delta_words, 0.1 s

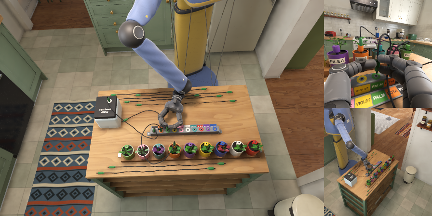R -19 1106 511, -32 4 -95, -95 0 32, 3, tips 0 -15 159, 15 8 161, -15 13 160. Base. Camera 2071, -4 87 50, 100 4 0

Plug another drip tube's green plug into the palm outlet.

R right 1 down 5 near 1 tipnear 1 close 3t500516490i500486491m500486492 B500500500
